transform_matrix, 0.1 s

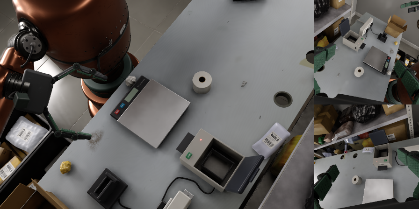R 516 -287 1255, 75 43 -51, 30 -90 -31, 138. L 577 257 1326, 20 -79 -58, -95 -29 6, 138. Camera 861 -358 1877, -33 24 -91, 79 60 -13
right matrix: 0.594 0.304 0.745 0.516 -0.080 -0.899 0.430 -0.287 0.801 -0.315 -0.510 1.255; gripper: 0.138
left matrix: 0.215 -0.955 0.205 0.577 -0.543 -0.292 -0.787 0.257 0.811 0.058 -0.582 1.326; gripper: 0.138

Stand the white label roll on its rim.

right matrix: 0.644 0.295 0.706 0.559 -0.083 -0.890 0.448 -0.242 0.760 -0.347 -0.549 1.205
left matrix: 0.216 -0.955 0.204 0.577 -0.542 -0.291 -0.788 0.257 0.812 0.059 -0.581 1.326
